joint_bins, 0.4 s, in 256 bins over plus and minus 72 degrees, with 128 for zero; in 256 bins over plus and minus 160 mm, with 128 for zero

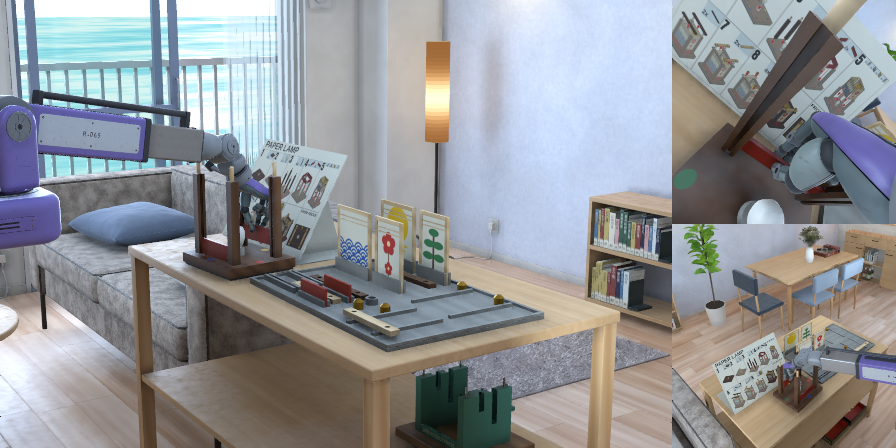R joints -19 80 151 -12 -47 21, 738 218 873, -6 0 -100, 100 5 -6, 2, tips 15 38 122, 24 55 121, 7 55 123, -8 29 65, -17 31 58. Torso joints 696. Base. Camera -449 -1935 1399, 54 82 -21, 83 -55 -1

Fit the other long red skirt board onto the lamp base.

128 125 131 127 131 129 0 128 128 128 128 128 128 128 128 128 128 128 128 128 128 128 128 128 128 128
